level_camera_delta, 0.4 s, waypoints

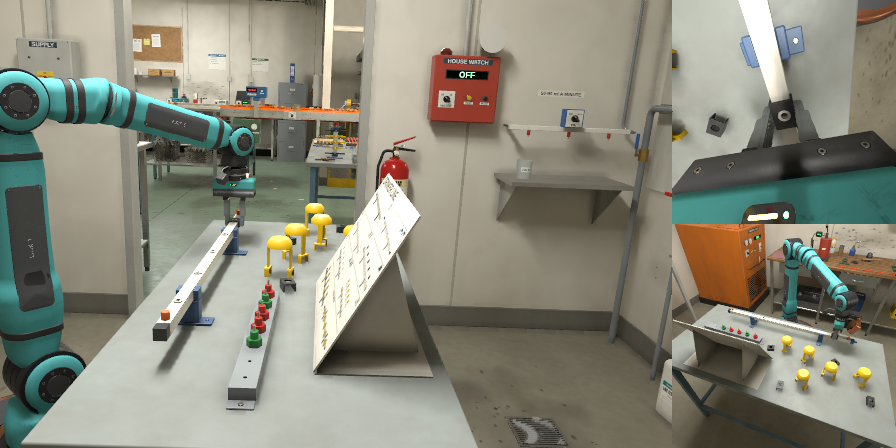R -265 374 1510, 0 100 0, -100 0 -1, 28. Camera 446, 1 24 97, 100 -4 0

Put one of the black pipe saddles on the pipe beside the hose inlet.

R500502501500500500520
